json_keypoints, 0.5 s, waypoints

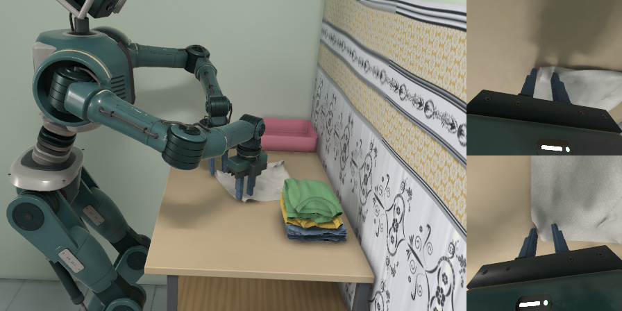R 488 -97 23, -1 10 -99, 82 58 5, 29. L 418 74 21, 6 2 -100, 96 28 6, 29. Base. Camera 340 -1385 646, 8 93 -37, 100 -6 6
{"right": {"points": [489.2, -109.9, 142.6, 468.3, -111.6, 21.9, 508.4, -83.3, 24.5]}, "left": {"points": [411.3, 72.3, 141.2, 441.5, 81.0, 22.8, 394.7, 67.5, 20.0]}, "base": [0.0, 0.0, 0.000]}

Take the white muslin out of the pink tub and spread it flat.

{"right": {"points": [489.2, -111.2, 135.3, 470.0, -111.7, 14.7, 506.9, -85.7, 17.2]}, "left": {"points": [410.7, 71.3, 133.7, 441.1, 79.8, 15.4, 394.2, 66.4, 12.5]}, "base": [0.0, -0.1, 0.000]}
